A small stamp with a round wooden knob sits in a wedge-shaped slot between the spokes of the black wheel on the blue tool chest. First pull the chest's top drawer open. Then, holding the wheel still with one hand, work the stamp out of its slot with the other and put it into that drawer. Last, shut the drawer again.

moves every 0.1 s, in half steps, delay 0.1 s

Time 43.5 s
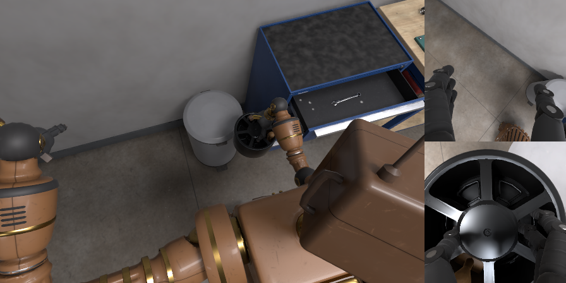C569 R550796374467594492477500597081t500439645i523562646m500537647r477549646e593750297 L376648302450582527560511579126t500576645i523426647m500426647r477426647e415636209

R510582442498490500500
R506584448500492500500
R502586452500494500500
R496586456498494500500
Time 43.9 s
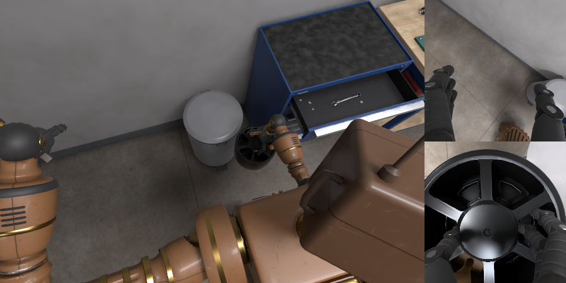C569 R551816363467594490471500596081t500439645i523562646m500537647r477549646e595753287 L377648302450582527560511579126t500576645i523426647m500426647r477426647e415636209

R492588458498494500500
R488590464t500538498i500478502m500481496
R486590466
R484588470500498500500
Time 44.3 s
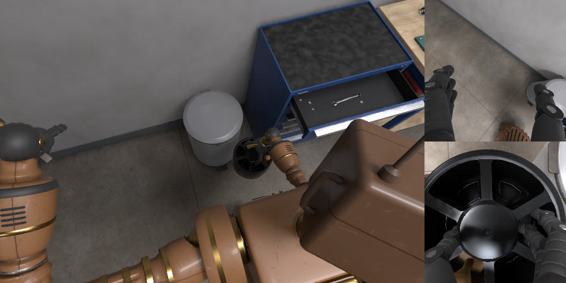C569 R548838355467594489468500595081t500439645i523563646m500538647r477549646e593753285 L376648302450582527560511579126t500576645i523426647m500426647r477426647e415636209

R484582472
R488564478
R492542484500500498500
R496518492
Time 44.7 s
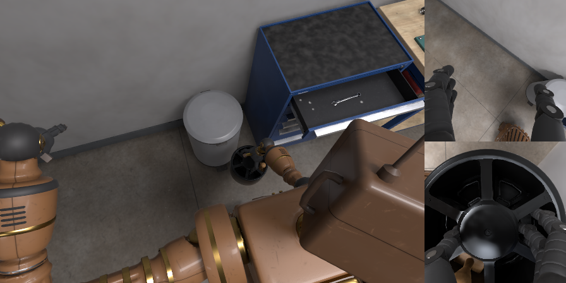C569 R545855350468594488467500594081t500439645i523563646m500538647r477549646e590751291 L376648302450582527560511579126t500576645i523426647m500426647r477426647e415636209

hold
hold
hold
hold
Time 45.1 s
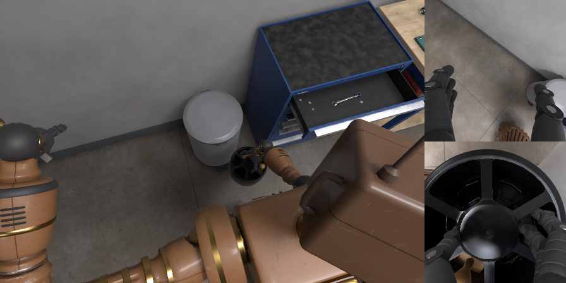C569 R545856349468594489467500594081t500439645i523563646m500538647r477549646e590751292 L376648302450582527560511579126t500576645i523426647m500426647r477426647e415636209

R500494500 L500502498
R500500500e502512494 L500508498e500508500
R502508500e502522492 L500514496e502514498
R502514500e502528492 L502520496e502520498
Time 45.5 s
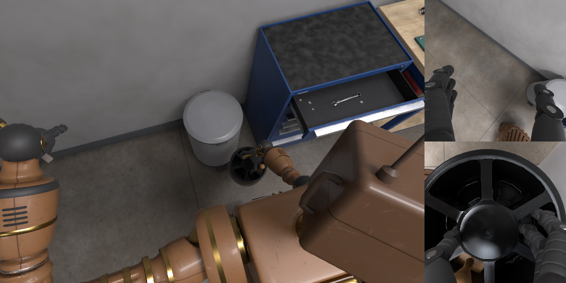C569 R545858349468594489467500594081t500439645i523563646m500538647r477549646e590753291 L376651302450582527560510579126t500576645i523426647m500426647r477426647e415638209

R502518500e502530494 L502526496e500526500
R500524502e502536496 L500532498e500534500
R500532500e502540496 L500538498e500540500
R500538500e502542498 L500544496e496550502
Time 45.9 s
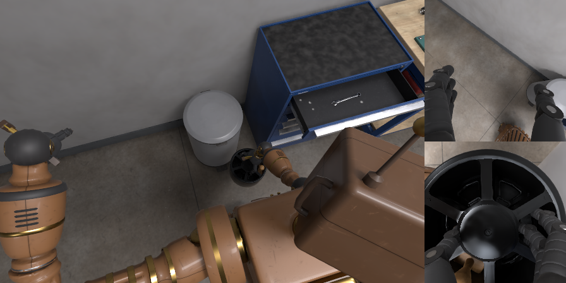C569 R545865349468594489467500594081t500439645i523563646m500538647r477549646e590760291 L376658302450582527560510579126t500576645i523426647m500426647r477426647e415646209

R502542500e500542502 L500550496e492562504
R502544502e500542506 L500552498e490568506
R500540502e500542502 L502548498e494558504
R500534500e502544494 L502542498e500542500
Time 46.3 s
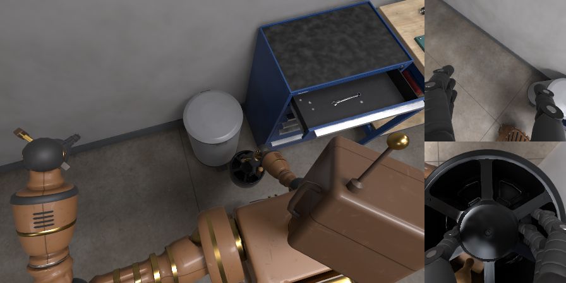C569 R545877349468594489467500594081t500439645i523563646m500538647r477549646e590769293 L376669302450582528560510579126t500576645i523426647m500426647r477426647e413659209

R502534498e502544494 L502542496e500542500
R502536500500498500500e502544496 L502540496e500544500
R500536500e502544496 L500542496e500544500
R500534502e502544494 L500542496e500542500
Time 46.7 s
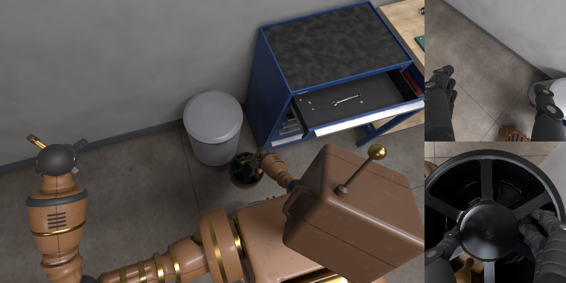C569 R545886349468594489466500594081t500439645i523563646m500538647r477549646e590779293 L376679302450582527560510579126t500576645i523426647m500426647r477426647e413669209

R500534500e502544496 L500542498e500544500
R502532500e502544494 L502540498e502538500
R502534500e502544496 L502540496e500542500
R502534500e502544494 L502540496e502540500
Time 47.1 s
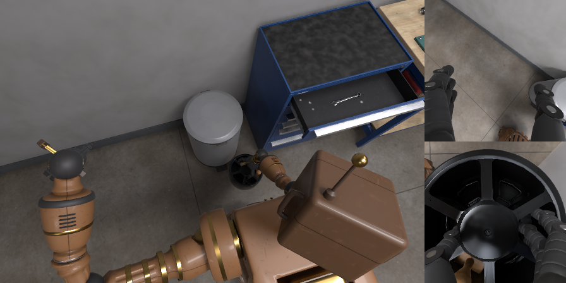C569 R545895349468594489466500594081t500439645i523563646m500538647r477549646e590788293 L377688302450582527560511579126t500576645i523426647m500426647r477426647e413678209

R500534500e502544496 L500542498e500542500
R500532502e502544496 L500540498e500540500
R500536500e500542498 L500542498e498546502
R500534500e502542496 L500540496e498544500
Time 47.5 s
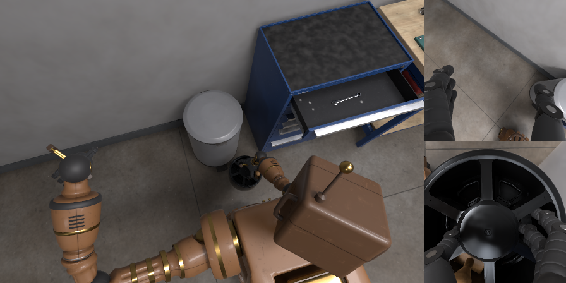C569 R545905349468594489466500594081t500439645i523563646m500538647r477549646e590798293 L376697302450582527560510579126t500576645i523426647m500426647r477426647e413687209

R502532500e502544494 L500538498e502538500
R500530502e502544494 L500538496e502534498
R502534500e502544496 L502542496e500542500
R500536500e502544498 L502544498e498548502
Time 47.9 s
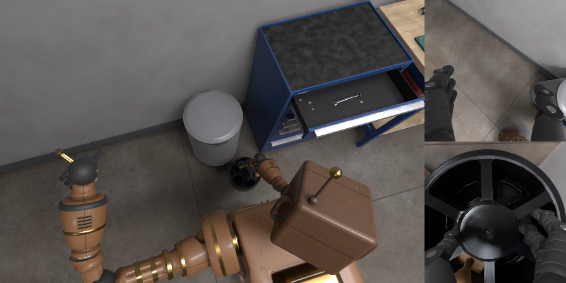C569 R545914349468594489466500594081t500439645i523563646m500538647r477549646e590807293 L377707302450582527560511579126t500576645i523426647m500426647r477426647e413696209

R500534502e502544496 L500540498e500542500
R500534502e502544496 L500540498e500540500
R502536500e502544496 L502542498e498544500
R502536500e502544496 L502542498e498546502
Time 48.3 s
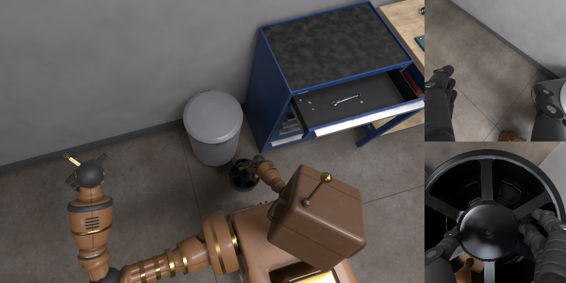C569 R545924349468594489466500594081t500439645i523563646m500538647r477549646e590816293 L377716302450582527560510579126t500576645i523426647m500426647r477426647e413706209

R500534502e502544496 L500542498e500544500
R500532502e502544494 L500540496e500540500
R500532500e502544494 L500538496e502538498
R502534500e502544496 L500540498e500542500
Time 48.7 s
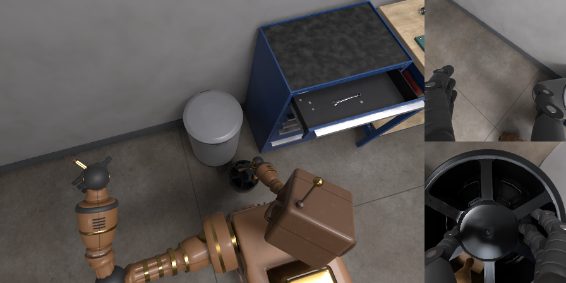C569 R545933349468594489466500594081t500439645i523563646m500538647r477549646e590826293 L376725302450582527560510579126t500576645i523426647m500426647r477426647e413715209

R502536500e502542498 L502542498e498544502
R502534502e502542498 L502542498e498544500
R500530502e502542494 L500540498e502538500
R500530502e502544494 L500538498e502536498
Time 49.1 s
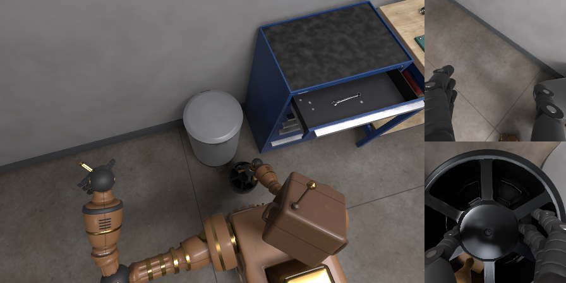C569 R545942349468594489466500594081t500439645i523563646m500538647r477549646e590835293 L376735302450582527560510579126t500576645i523426647m500426647r477426647e413724209

R500534500e502544494 L500538498e502538500
R500534500e502544494 L500540498e500540500
R500530500e502544492 L500538498e504534498
R500524502e502546488 L500532496e508522496
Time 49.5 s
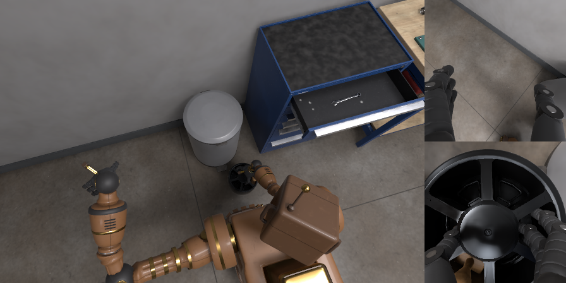C569 R545951349468594489466500594081t500439645i523563646m500538647r477549646e590845292 L376744302450582527560510579126t500576645i523426647m500426647r477426647e414732209

R502518502e502540488 L502524496e508516496
R502512502e502526492 L502518498e504516498
R500506502e500512504 L500512498e500514500
Re500504506 Le498510500
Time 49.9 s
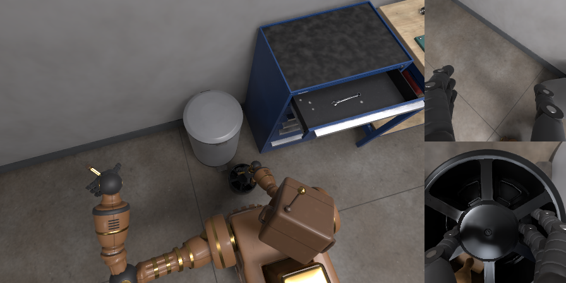C569 R545956349468594489466500594081t500439645i523563646m500538647r477549646e590851291 L377748302450582527560511579126t500576645i523426647m500426647r477426647e415735208

hold
hold
hold
R502494500 L500502498
R502502500e502514494 L500510498e500510500
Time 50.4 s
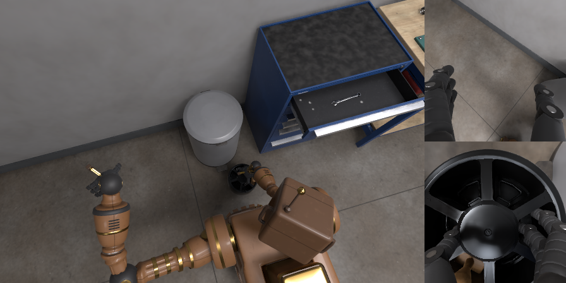C569 R545956349468594489466500594081t500439645i523563646m500538647r477549646e590851291 L376748302450582527560511579126t500576645i523426647m500426647r477426647e414736209

R502514500e502526494 L500522498e502520500
R500520502e502532494 L502526498e502526500
R500512502e500520504 L500518498e502518500
Re500508502 Le500508500
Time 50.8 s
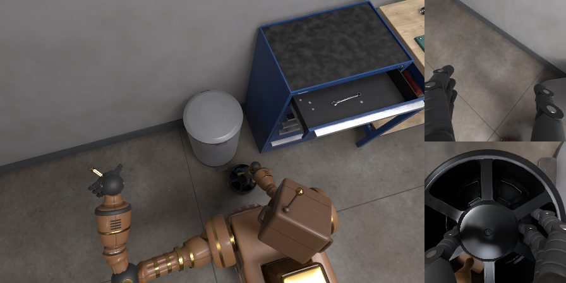C569 R545961349468594489466500594081t500439645i523563646m500538647r477549646e590856291 L377753302450582527560510579126t500576645i523426647m500426647r477426647e415741208

hold
hold
hold
R494500500
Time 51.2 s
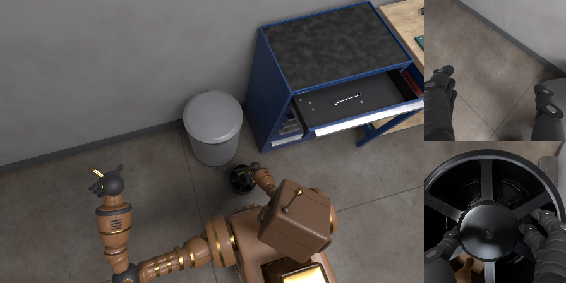C569 R545961349468594489466500594081t500439645i523563646m500538647r477549646e590856291 L376753302450582527560511579126t500576645i523426647m500426647r477426647e415741209

R486506500498502500500
R484508500
R488508500
R494506500
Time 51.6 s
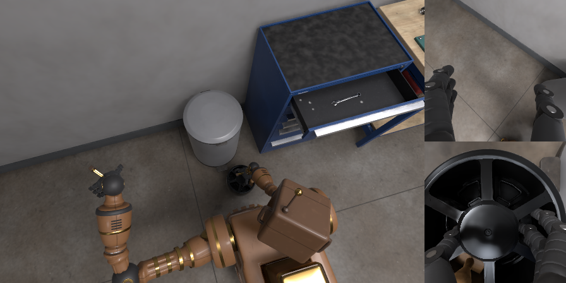C569 R542964349468594489467500594081t500439645i523563646m500538647r477549646e588854296 L376753302450582527560511579126t500576645i523426647m500426647r477426647e415741209

R498506500
R500510498
R502512500
R502512498
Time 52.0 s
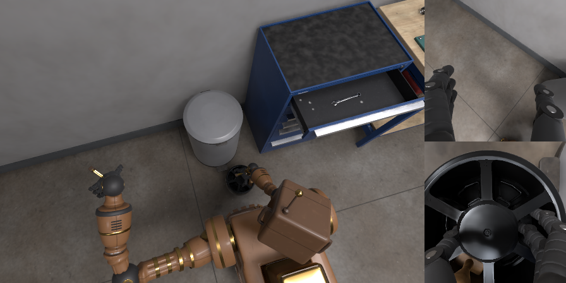C569 R541965349468594491467498594081t500438644i523563646m500537646r477549646e587853297 L376753302450582527560510579126t500576645i523426647m500426647r477426647e414741209

hold
hold
R502504498
R502506498t500529502i500484502m500486498r500490501
Rt500510501i500494501m500495499r500497500
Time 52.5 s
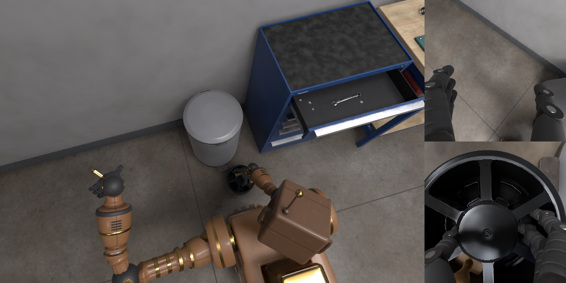C569 R541965349468594491467498595081t500438644i523562646m500537646r477548646e587853297 L376753302450582527560510579126t500576645i523426647m500426647r477426647e415741209

Rt500499500i500501500m500501500r500501500
Rt500498500i500502500m500502500r500502500
Rt500498500i500504500m500504500r500504500
R502504496t500498500i500504500m500505500r500504500
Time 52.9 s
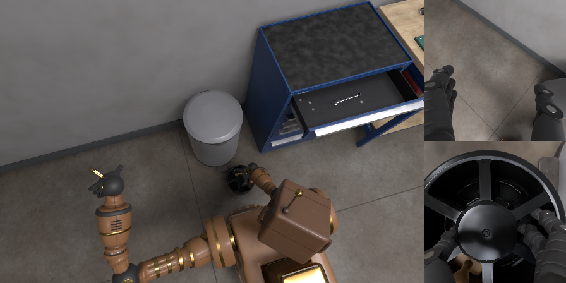C569 R541965350468594490467499594087t500434643i523564646m500538646r477550646e587853298 L376753302450582527560510579126t500576645i523426647m500426647r477426647e415741209

Rt500493500i500507501m500520500r500513500
Rt500488500m500532500r500523499
Rt500491501i500506501m500526501r500526498
R502500498500500500500t500496501i500504500m500514500r500515499
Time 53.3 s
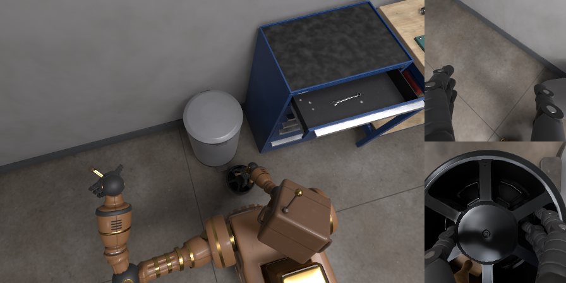C569 R541966349468594489467500594120t500425643i523572646m500563647r477568646e587852300 L376753302450582527560510579126t500576645i523426647m500426647r477426647e415741209

R502500498i500501500m500507499r500502501
Rt500501501r500495502
R502496500
R508480502
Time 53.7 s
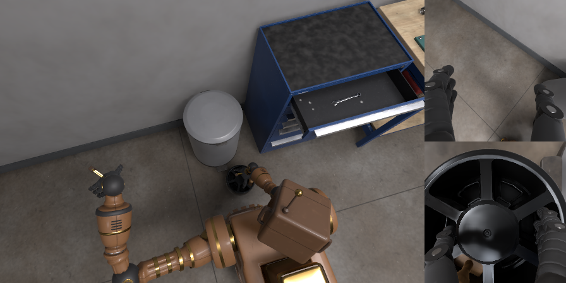C569 R541966349468594489467500594126t500424644i523574647m500573647r477576646e587853299 L376753302450582527560510579126t500576645i523426647m500426647r477426647e415741209

R514460504r500499500
R518448504
R520444506
R522440502500506502500
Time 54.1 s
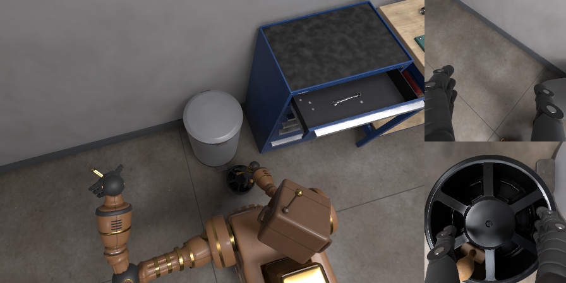C569 R544957350468594489467500594126t500424645i523574647m500574646r477574647e590856288 L376753302450582527560510579126t500576645i523426647m500426647r477426647e415741209

R524436498500512506500
R528432488498520510500
R532426484498528512500
R534424480498532514500
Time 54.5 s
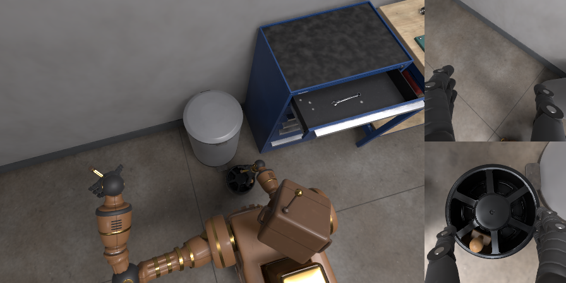C569 R550942349462592493478499598126t500424645i523574647m500574646r477574647e598860274 L376753302450582527560510579126t500576645i523426647m500426647r477426647e415741209

R534422480498532514500
R532422480498532514500
R532424480500532516500
R532426480500532516500
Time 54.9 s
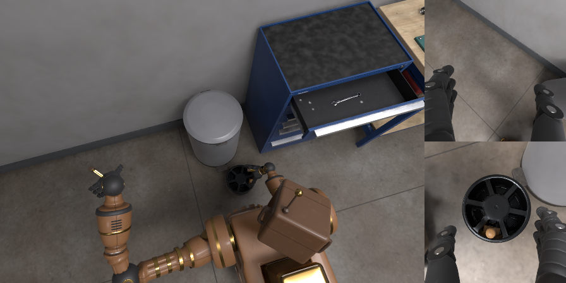C569 R557925345453588503503498600126t500424645i523574647m500574646r477574647e609860260 L376753302450582527560510579126t500576645i523426647m500426647r477426647e415741209

R530430480498530514500
R524442484498524510500
R518460490500518508500
R508478496500510506500
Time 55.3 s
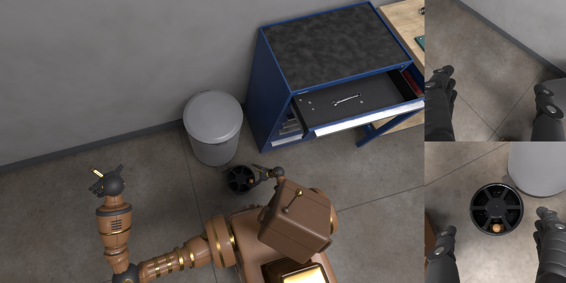C569 R563911341447584513522500597126t500424645i523574647m500574646r477574647e618858251 L376753302450582527560510579126t500576645i523426647m500426647r477426647e415741209

hold
R500500500
hold
hold
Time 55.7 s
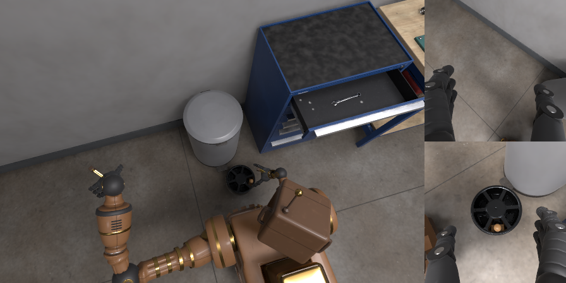C569 R563910341446583514525500597126t500424645i523574647m500574646r477574647e619858250 L376753302450582527560510579126t500576645i523426647m500426647r477426647e415741209

hold
R500500502
R502504504
R502506504
hold
R500500502
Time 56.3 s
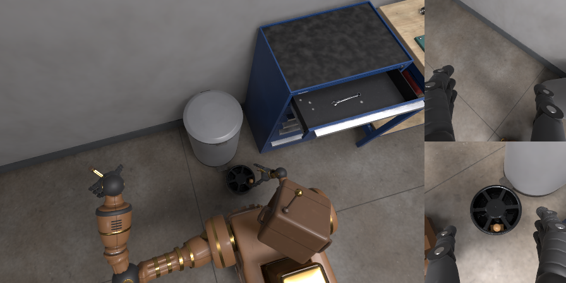C569 R564911341446583514525500597126t500424645i523574647m500574646r477574647e620858251 L376753302450582527560510579126t500576645i523426647m500426647r477426647e415741209

hold
hold
L502500500
R500508500e500510500 L500508500e500508500
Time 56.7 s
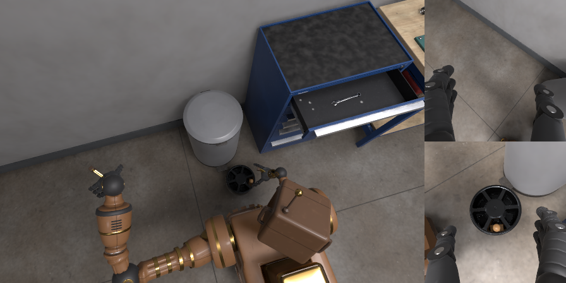C569 R564911342446583514525500597126t500424645i523574647m500574646r477574647e620858251 L377753302450582527560510579126t500576645i523426647m500426647r477426647e415741209

R500522500e500524500 L500522500e500522500
R500536500e500536500 L500536500e500538500
R500546500e500540500 L500546500e494558504
R500550500e498540500 L500550498e490566506
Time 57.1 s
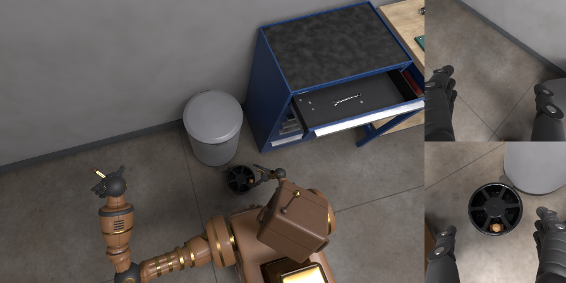C569 R564918342446583514525500597126t500424645i523574647m500574646r477574647e620864251 L377761302450582527560510579126t500576645i523426647m500426647r477426647e414750209

R500544500e500540500 L500546498e494554502
R500538500e500542500 L502540500e502538500
R502540498e500542500 L502540500e500540500
R500540498e500542500 L500540500e500540500
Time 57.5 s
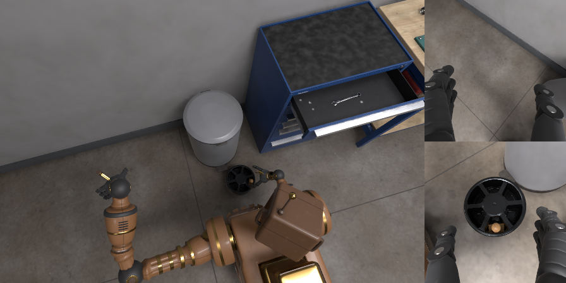C569 R564928342446583514525500597126t500424645i523574647m500574646r477574647e620873251 L377770302450582527560510579126t500576645i523426647m500426647r477426647e413761209

R500540500e498542500 L500540500e500540500
R500538500e500540500 L500538498e502538500
R500540500e500542500 L500540500e500540500
R500538500e500542500 L500538500e504532498
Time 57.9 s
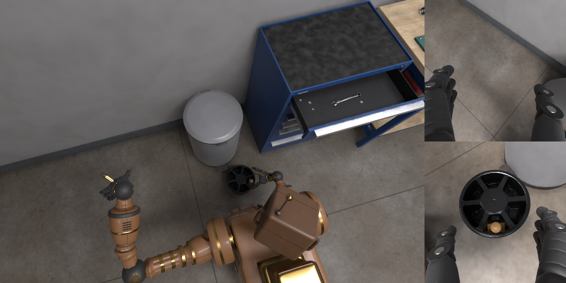C569 R564937342446583514525500597126t500424645i523574647m500574646r477574647e620882251 L376779302450582527560510579126t500576645i523426647m500426647r477426647e413769209

R500528500e500542500 L500528500e512512494
R500514500e500526500 L502512500e512500494
hold
hold
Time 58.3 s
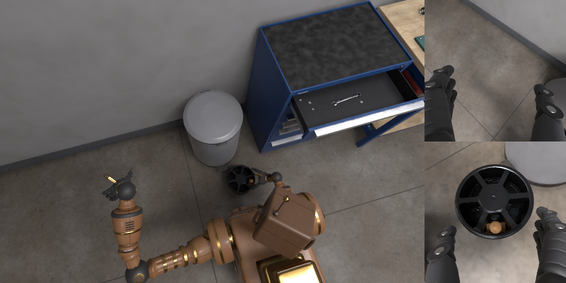C569 R564941342446583514525500597126t500424645i523574647m500574646r477574647e620888251 L377783302450582527560511579126t500576645i523426647m500426647r477426647e415770208

L498502500
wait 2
Ri500503499r500503499
Ri500511495r500511495
Ri500518491r500519490
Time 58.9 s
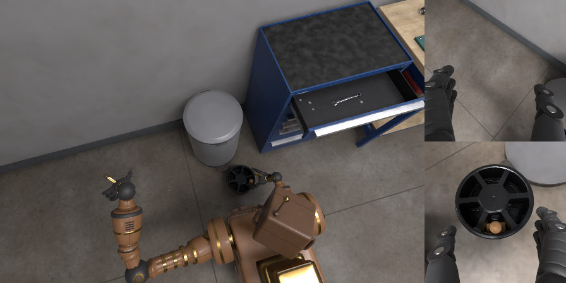C569 R564941342446583514525500597126t500424645i523575646m500574646r477575646e620888251 L376783302450582527560510579126t500576645i523426647m500426647r477426647e415771209

Ri500519489r500522486
Ri500516489r500516489
Ri500512491r500511492
Ri500509493
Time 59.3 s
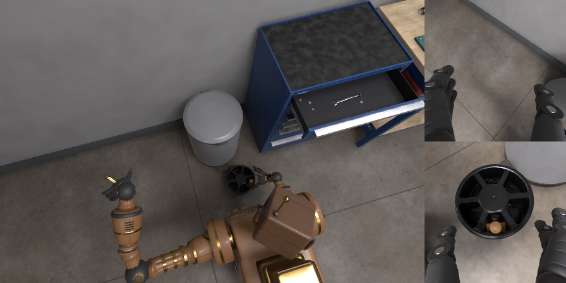C569 R564941342446583514525500597126t500424645i523596635m500574646r477597633e620888251 L376783302450582527560510579126t500576645i523426647m500426647r477426647e415771209

Ri500505496r500504497
hold
hold
L500502500502498498500
L498506502502496496500
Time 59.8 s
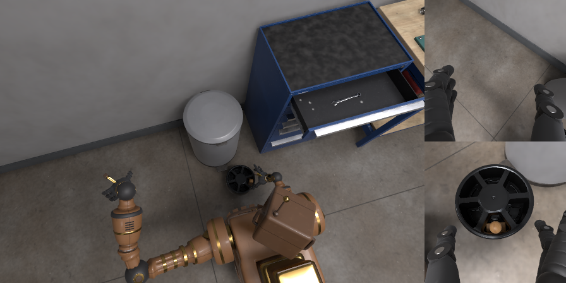C569 R564941342446583514525500597126t500424645i523603629m500574646r477603629e620888251 L376783302450582527560510579126t500576645i523426647m500426647r477426647e414771209

L496512504504494494500
L498518506506492492500
L496524508508488490500
L494526510508486488500
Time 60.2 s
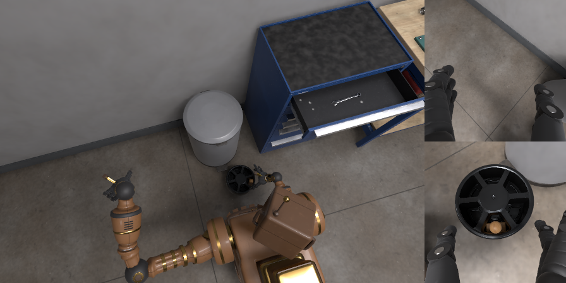C569 R564941342446583514525500597126t500424645i523603629m500574646r477603629e620888251 L376787303453584528556504583126t500576645i523426647m500426647r477426647e413775210

L494532510508484486500
L494538512510480484500
L494544514510478482500
L496546514510476480500
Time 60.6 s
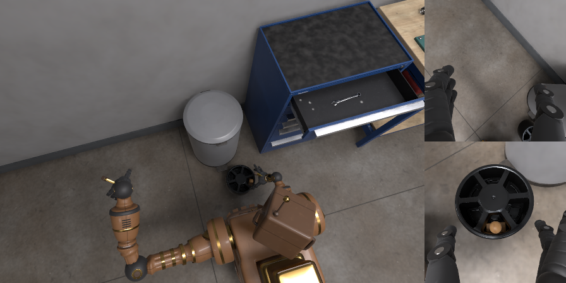C569 R564941342446583514525500597126t500424645i523603629m500574646r477603629e620888251 L375794306459587528544492589126t500576645i523426647m500426647r477426647e410781213

L496552516512472478500
L496558518512470476500
L498564520512468474500
L502568520510464472500
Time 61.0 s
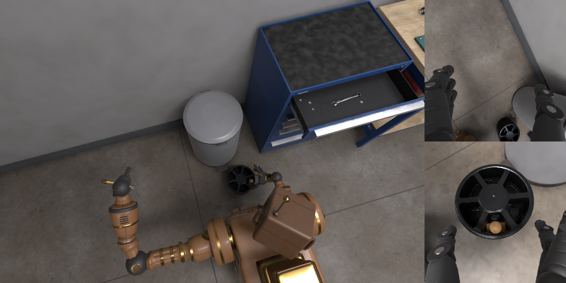C569 R564941342446583514525500597126t500424645i523603629m500574646r477603629e620888251 L374806309468591528521478595126t500576645i523426647m500426647r477426647e407792218

L504574520508462470500e492554522
L508578520508460470500e494556528
L512582522506458468500e496564528
L516588522504456466500e498568530
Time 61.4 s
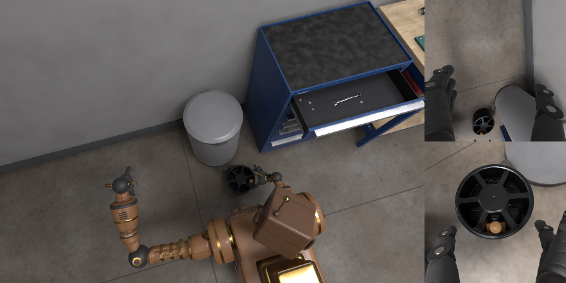C569 R564941342446583514525500597126t500424645i523603629m500574646r477603629e620888251 L376823314482595526487471595126t500576645i523426647m500426647r477426647e406805224

L520592524502456466500
L524594524500454466500
L530596522498452464500
L538598522494450464500
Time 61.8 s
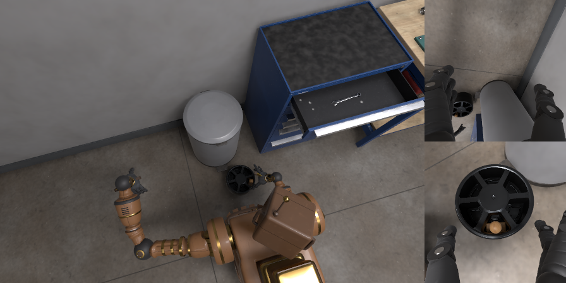C569 R564941342446583514525500597126t500424645i523603629m500574646r477603629e620888251 L381844319499597524449479583126t500576645i523426647m500426647r477426647e407820230

L544600522490450464500
L548602522488448464500
L556602520484448464500
L562600520482450464500
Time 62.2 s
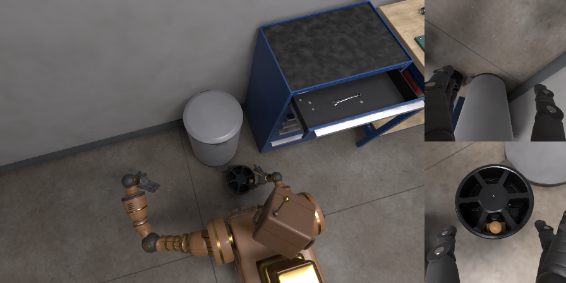C569 R564941342446583514525500597126t500424645i523603629m500574646r477603629e620888251 L391866324518597519418503557126t500576645i523426647m500426647r477426647e412837237

L570600519480450464500
L576598515476450464500
L582594515472452466500
L586590515470454468500
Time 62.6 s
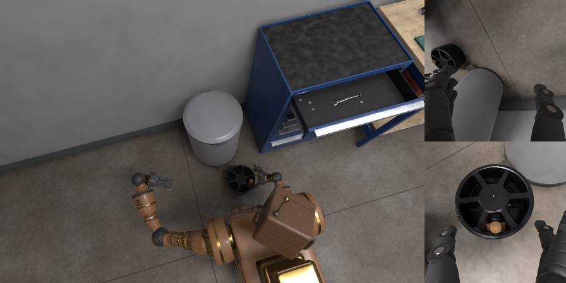C569 R564941342446583514525500597126t500424645i523603629m500574646r477603629e620888251 L407888327537592514408534520126t500576645i523426647m500426647r477426647e422853244

L592586511468456468500
L596582509466458470500
L600576509464460470500
L602570507462462472500
